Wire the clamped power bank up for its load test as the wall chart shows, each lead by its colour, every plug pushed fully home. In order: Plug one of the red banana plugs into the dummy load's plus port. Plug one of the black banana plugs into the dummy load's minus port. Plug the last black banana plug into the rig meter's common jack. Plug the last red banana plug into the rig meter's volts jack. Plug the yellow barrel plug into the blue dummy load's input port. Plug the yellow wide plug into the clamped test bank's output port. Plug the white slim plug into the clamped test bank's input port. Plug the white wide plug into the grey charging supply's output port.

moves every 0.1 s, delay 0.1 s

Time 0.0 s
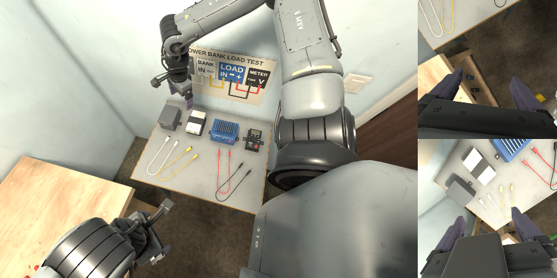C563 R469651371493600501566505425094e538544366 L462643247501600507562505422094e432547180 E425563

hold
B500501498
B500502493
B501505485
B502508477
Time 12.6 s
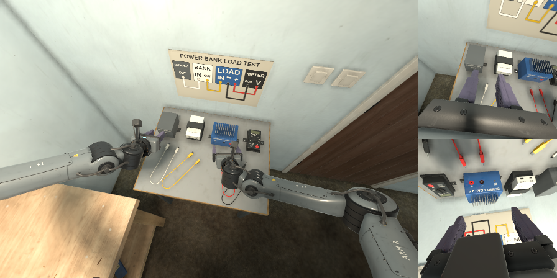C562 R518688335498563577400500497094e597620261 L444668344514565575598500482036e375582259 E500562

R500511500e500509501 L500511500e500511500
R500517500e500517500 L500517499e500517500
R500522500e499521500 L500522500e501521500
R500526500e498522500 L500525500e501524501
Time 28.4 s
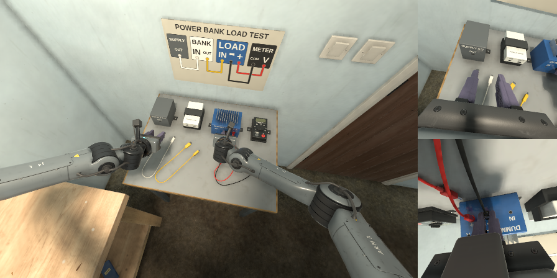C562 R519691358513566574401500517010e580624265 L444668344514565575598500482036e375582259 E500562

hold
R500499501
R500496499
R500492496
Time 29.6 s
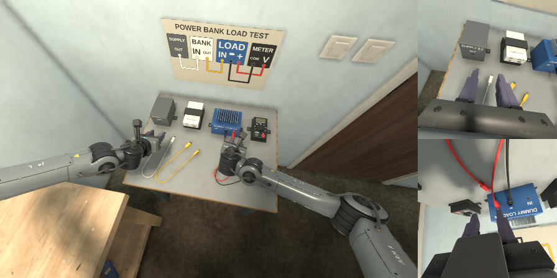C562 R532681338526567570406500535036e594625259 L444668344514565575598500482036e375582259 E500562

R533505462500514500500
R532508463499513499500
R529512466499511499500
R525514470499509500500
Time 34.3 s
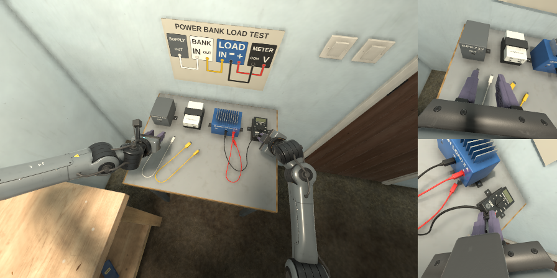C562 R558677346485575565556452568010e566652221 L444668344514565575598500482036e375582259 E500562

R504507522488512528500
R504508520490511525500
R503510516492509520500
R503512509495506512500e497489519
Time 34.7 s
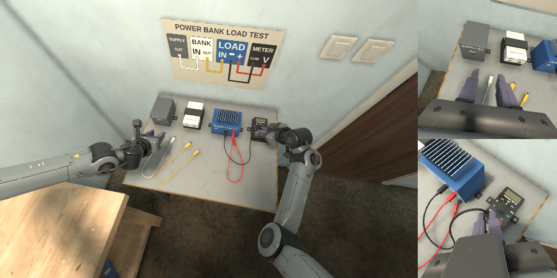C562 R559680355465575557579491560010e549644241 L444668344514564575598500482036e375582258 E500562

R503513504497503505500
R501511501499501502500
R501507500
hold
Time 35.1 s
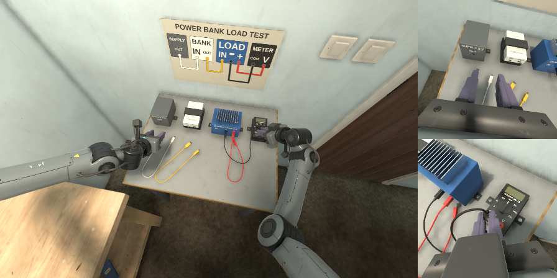C562 R559685357461573555582500558010e549641247 L444668344514565575598500482036e375582259 E500562

hold
R500500500
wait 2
R501502500
R501504500
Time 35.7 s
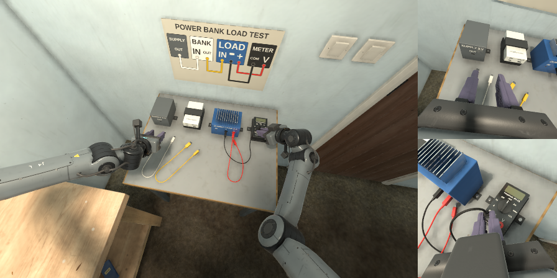C562 R559686357461573555582500558010e549642246 L444668344514565575598500482036e375582259 E500562

R500505500
R500505500
R500507500
R500509499
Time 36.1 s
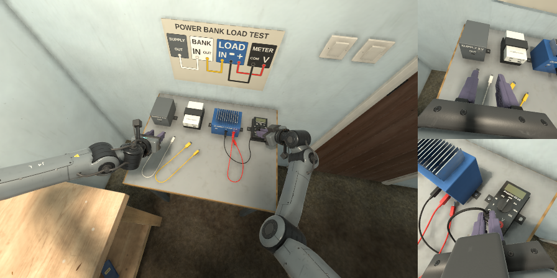C562 R560688357461573556582500558010e550642246 L444668344514565575598500482036e375582259 E500562

R501510499
R501512498
R502512498
R502513498
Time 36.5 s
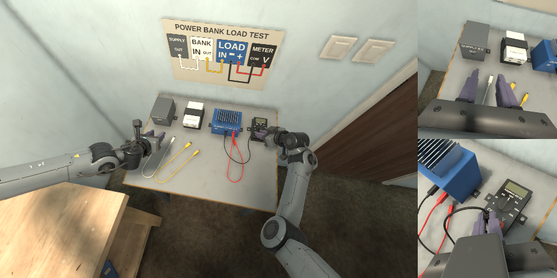C562 R560691357460573556582500558010e551642245 L444668344514565575598500482036e375582259 E500562

R502510498
hold
R501507498
R500503499
R500501500
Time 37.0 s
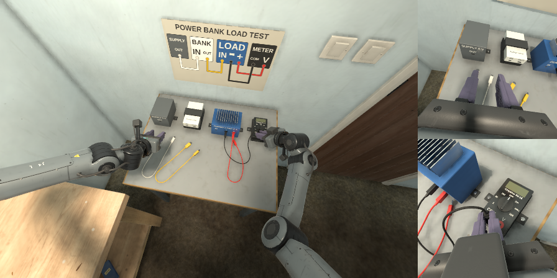C562 R560691357460572556581500558010e551643245 L444668344514565575598500482036e376582259 E500562

R500499500
R500498500
hold
hold
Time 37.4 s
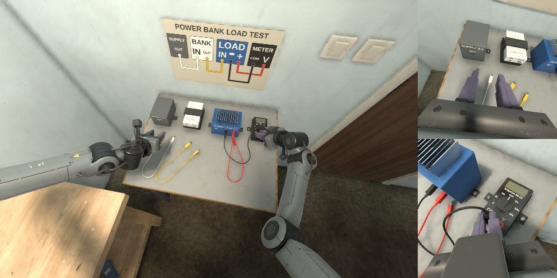C562 R559691357461574555582500557010e551643245 L444668344514565575598500482036e375582259 E500562

R500500500500500500514
R501501500500500500511
R501502500
R501501499
R502498496
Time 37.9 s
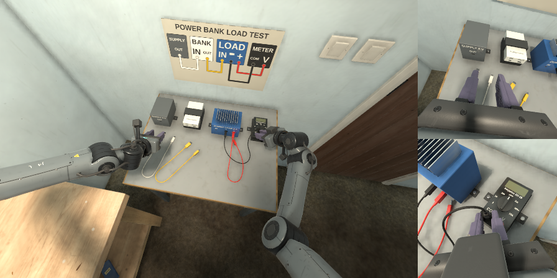C562 R560692357461574555582500557021e551643245 L444668344514565575598500482036e375582259 E500562

R505495491
R510491485500499499500
R512487481501498497515
R509486483503496492500
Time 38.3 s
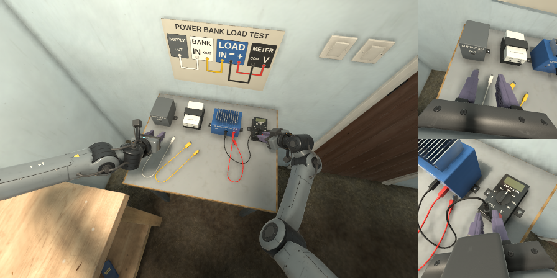C562 R563688352462574555581499558021e550643244 L444668344514565575598500482036e375582259 E500562

R505486488504493486500
R501487493506490479500
R498487497509488475500
R494487498510486473500
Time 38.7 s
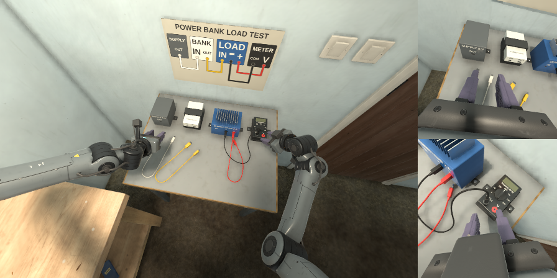C562 R565682348474577558570474566036e551647236 L444668344514565575598500482036e375582259 E500562

R492487499509486472500
R492486499509486472500
R491487499510486473500e556498485
R490489498509485473500e556491494
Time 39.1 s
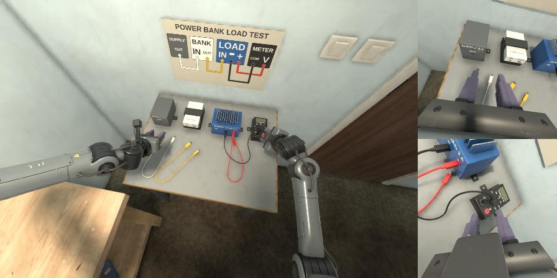C562 R562676347494575566537441571036e571651224 L444668344514565575598500482036e375582259 E500562

R488490498507484473500
R488492499505483473500
R488495499502482473500
R487497498500481474500
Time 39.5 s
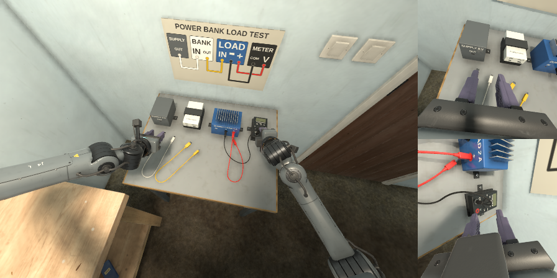C562 R557672346507568573491428569036e594644226 L444668344514565575598500482036e375582258 E500562

R486497498500481474500
R486498498501481474500
R486499498500481474500
R486503497500480475500
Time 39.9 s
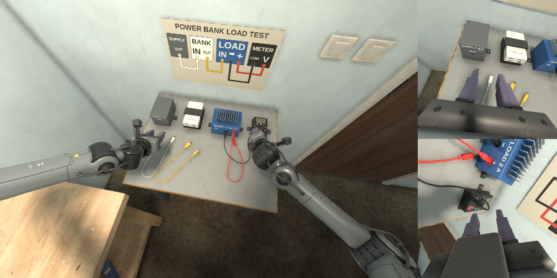C562 R551671345512564576445440559036e606633237 L444668344514565575598500482036e375582259 E500562

R485507497500479477500
R485514497499477479500
R483519497499476481500
R483522497499475483500e501494506
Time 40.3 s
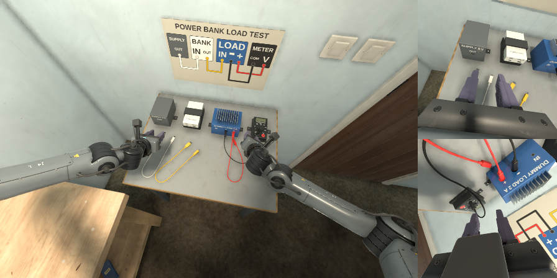C562 R545675344508560580413466534036e610624246 L444668344514565575598500482036e375582259 E500562

R483522496498475483500
R485522496498476483500
R486520497499479485500
R489515497499484489500
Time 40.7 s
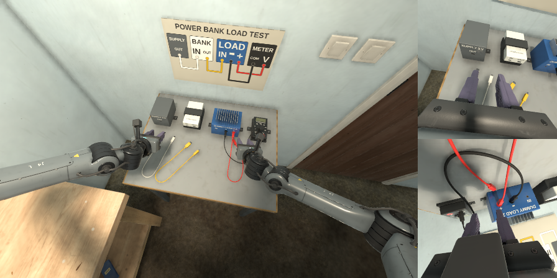C562 R538684343495561579400491500036e610621249 L444668344514565575598500482036e375582259 E500562

R492510498499489493500
hold
hold
R500500499
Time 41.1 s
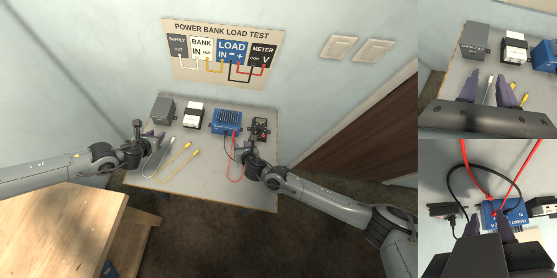C562 R535688342490563577401500487036e609620251 L444668344514565575598500482036e375582259 E500562

hold
R500501500500499500488
R500504502500497500500
R500508503500495500500
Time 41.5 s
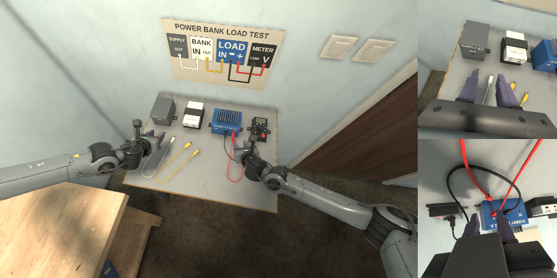C562 R535689342489563577401500485036e610620251 L444668344514565575598500482036e375582259 E500562

R499514504500491500500
R498519505500488500500
R497520506500488500500
R496518507500489500500
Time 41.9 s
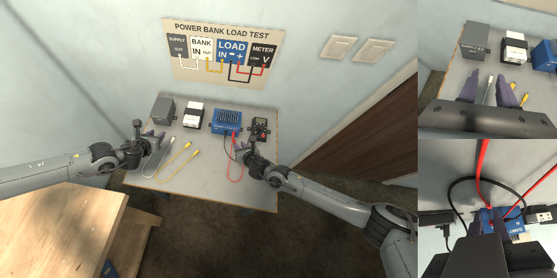C562 R534695344478563575404500472024e609620252 L444668344514565575598500482036e375582259 E500562

R496512509500492500500
R496506511
R496502511500499500500
R496501510
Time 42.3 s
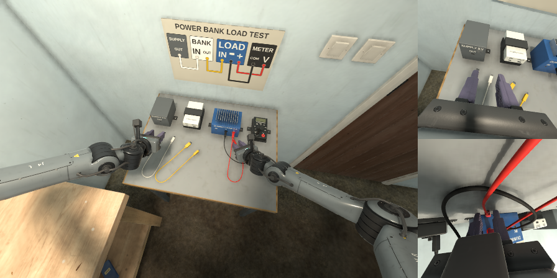C562 R532700348471563572407500463024e606621254 L444668344514565575598500482036e375582259 E500562

R498501507
R498502504
hold
hold
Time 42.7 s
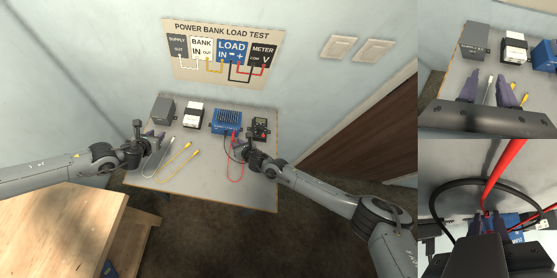C562 R531701351471563572407500463024e603621256 L444668344514565575598500482036e375582259 E500562

hold
R500500500500500500476
hold
hold
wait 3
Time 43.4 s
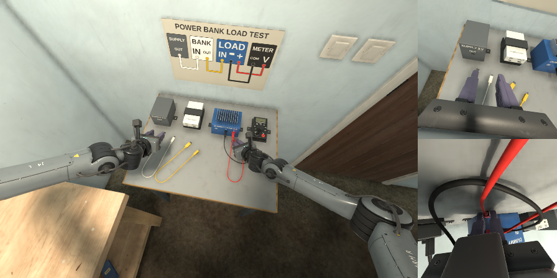C562 R531701351471563572407500463010e603621256 L444668344514565575598500482036e375582259 E500562

hold
hold
R502499496
R504497491
R505493485499503501500
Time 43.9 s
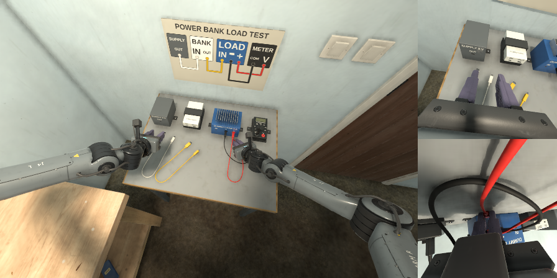C562 R532700350471563572407500463010e604621255 L444668344514565575598500482036e375582259 E500562

R504488480499507503500
R501481479499512506500
R499476480498517508500
R499475484498521511500
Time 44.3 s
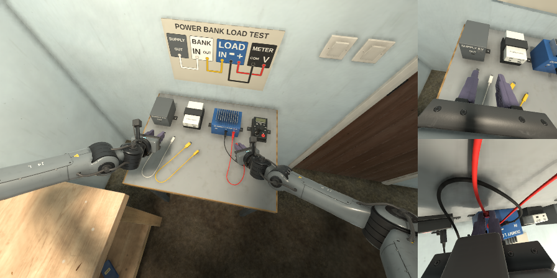C562 R533695342476562574404495472010e610621251 L444668344514565575598500482036e375582259 E500562

R501477488498523513500
R506483492498524516500
R510488497498524519500
R513491500498524521500
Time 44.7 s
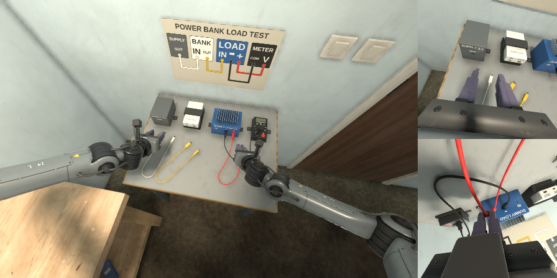C562 R534685337489562578403475506010e612623246 L444668344514565575598500482036e375582259 E500562

R514491502498524521500
R515492502498524521500
R515492502498524521500
R516491502498524521500
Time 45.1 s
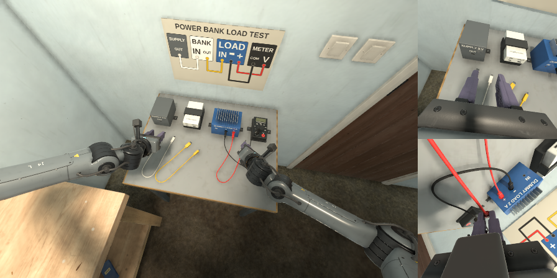C562 R540681337498563578425448540010e611628240 L444668344514565575598500482036e375582259 E500562

R516491502498524521500
R516491502498524521500
R515492503498523521500
R515493505497522522500
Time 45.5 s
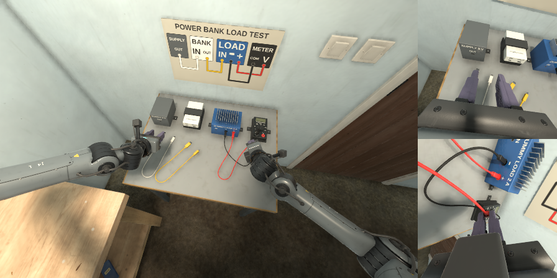C562 R547677338505566575464431563010e608634233 L444668344514565575598500482036e375582259 E500562

R515495507496521523500
R515498511494520524500
R515500514492518525500e438530490
R515502515491516526500e428524500
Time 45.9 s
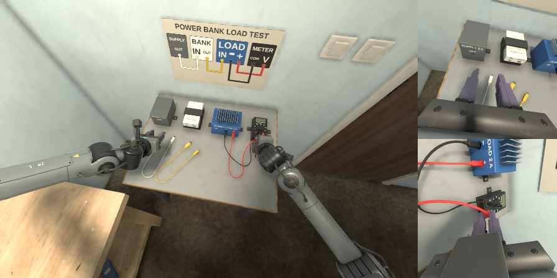C562 R554675341504572569511431572010e596644225 L444668344514565575598500482036e375582259 E500562

R515504515491516526500
R516504516491516526500
R516504516491515527500
R515505516490515527500
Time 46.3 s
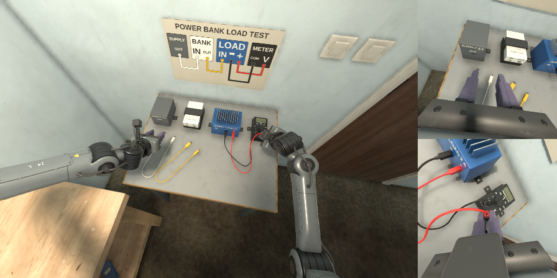C562 R560677348488580559553455572010e566650229 L444668344514565575598500482036e375582259 E500562

R514506515490515525500
R512507513492513521500
R510509509494510517500
R506511505497506510500
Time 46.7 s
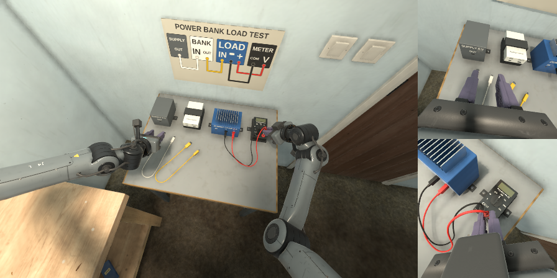C562 R566680354469580552578490562010e552643245 L444668344514565575598500482036e375582258 E500562

R503512502499503504500
R502511500
R501507500
R501503500500500500500
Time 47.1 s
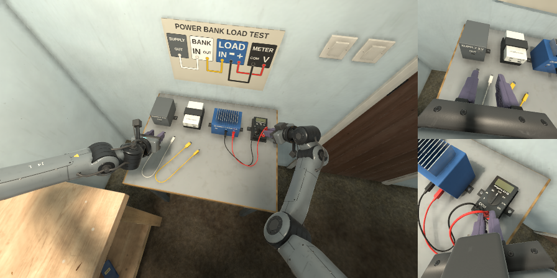C562 R567685356464578551582500557010e553641248 L444668344514565575598500482036e375582259 E500562

hold
hold
hold
R500501501
R500503500
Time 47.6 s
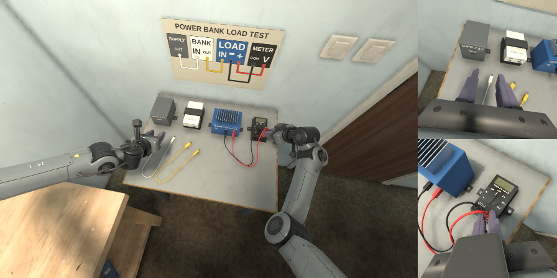C562 R567686355464578551582500557010e554641248 L444668344514565575598500482036e375582259 E500562

R500504500
R500505500
R500507500
R501509499
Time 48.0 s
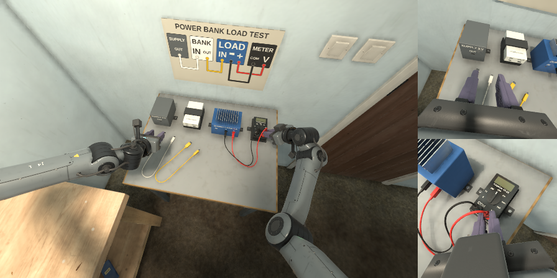C562 R567687356464578551582500557010e554642248 L444668344514565575598500482036e375582259 E500562

R501511499
R502512498
R502512498499500500500
R501513498
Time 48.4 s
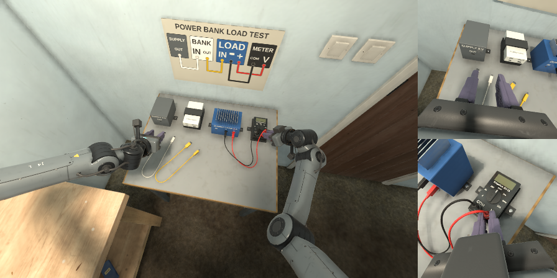C562 R567690356464577552582500558010e555642247 L444668344514565575598500482036e375582259 E500562

R501510498
hold
R501507498
R500503499
R500501500
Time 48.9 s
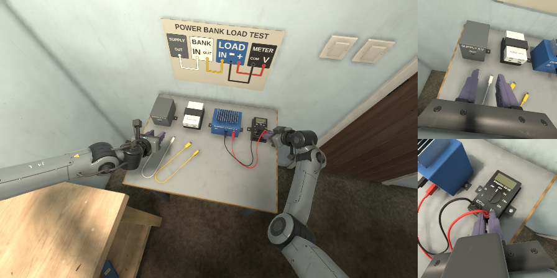C562 R567691356463577552581500558010e556642247 L444668344514565575598500482036e375582258 E500562

R500498500
R500498500
hold
hold
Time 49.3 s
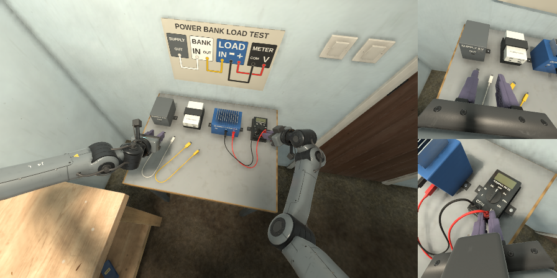C562 R567691356464578551582500558010e556642247 L444668344514565575598500482036e375582259 E500562

R500500500500500500515 L507504498500503500500
R501501500500500500511 L515509495500507500500
L526515491501513499500
L536520488501518499500
